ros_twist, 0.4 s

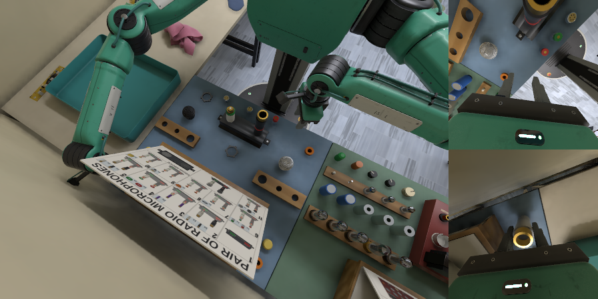R 811 -258 48, 0 2 -100, -13 -99 -2, 39. L 351 170 146, 0 0 -100, -86 -51 0, 40. Base. Camera 735 149 745, -26 -21 -94, -54 84 -4

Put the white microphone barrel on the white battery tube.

right_twist: {linear: {x: -0.079, y: -0.014, z: 0.064}, angular: {x: -0.05, y: 0.01, z: 0.20}}
right_gripper: {position: 0.029}
left_twist: {linear: {x: 0.000, y: 0.000, z: 0.000}, angular: {x: 0.00, y: 0.00, z: 0.00}}
left_gripper: {position: 0.040}
cmd_vel: {linear: {x: 0.000, y: 0.000}, angular: {z: 0.000}}
